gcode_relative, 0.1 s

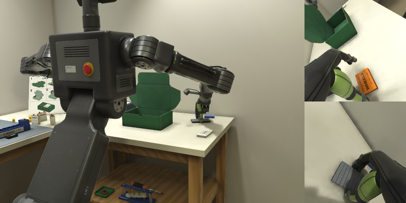R 593 -236 815, 1 0 -100, 88 48 1, 51, tips 15 12 124, 23 78 125, 6 78 125, -10 40 59, -21 40 53. L 395 333 856, 0 -1 -100, -4 100 -1, 91, tips 15 6 125, 24 -98 127, 6 -100 125, -10 -41 66, -21 -39 60. Base. Camera -774 -676 1184, 87 47 -18, 47 -88 -3

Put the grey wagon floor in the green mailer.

T1 G91 G1 X-0.7 Y0.8 Z7.7 A0.0 B0.0 C0.0 S36.5
T1 M100 (thumb) 0.1 1.2 0.0
T1 M100 (ring) 0.1 0.9 -1.4
T1 M100 (little) -0.4 0.9 -1.8
T2 G91 G1 X0.5 Y-0.3 Z-0.1 A0.0 B0.0 C0.0 S90.8
